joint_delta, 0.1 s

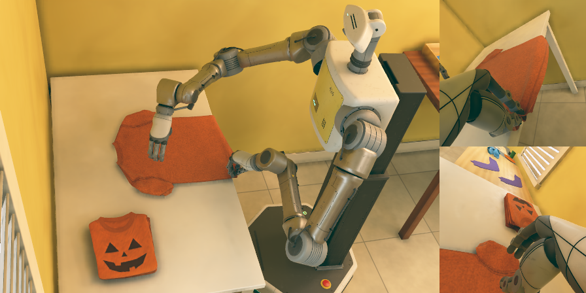R joints 48 33 -45 96 67 -64 -14, 662 -41 898, 1 5 -100, 35 94 6, 40, tips 14 22 134, 25 79 135, 6 79 135, -11 80 132. L joints 24 35 -81 130 -6 -66 52, 371 -18 804, 10 -10 -99, -68 72 -14, 0, tips 18 -47 133, 28 -57 137, 3 -51 135, -12 -50 131. Torso joints 755. Base. Camera 811 1280 2365, -18 -66 -72, -98 14 12

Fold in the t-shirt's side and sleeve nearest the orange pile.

R535452482437494506486499t500500500 L500501500500501501500500t504467482i491525488m502510493r500498500 B500500500
